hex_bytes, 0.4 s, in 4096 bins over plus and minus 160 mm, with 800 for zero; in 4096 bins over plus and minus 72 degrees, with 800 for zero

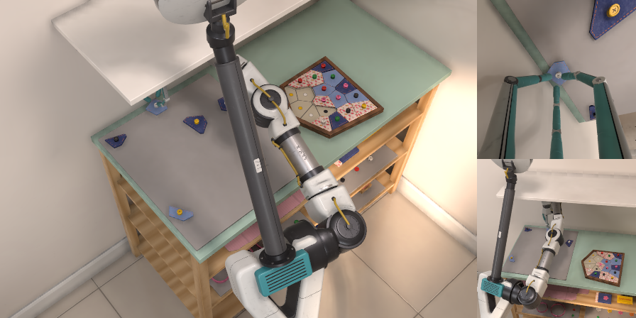R -261 1394 1229, -13 98 13, -36 7 -93, 24, tips 0 -18 199, 16 9 199, -16 9 199. Base. Camera 1445, 0 81 58, 100 0 0

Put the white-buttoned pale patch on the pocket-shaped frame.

84280F8FA800800800DD1800800800800800800800800800800800800
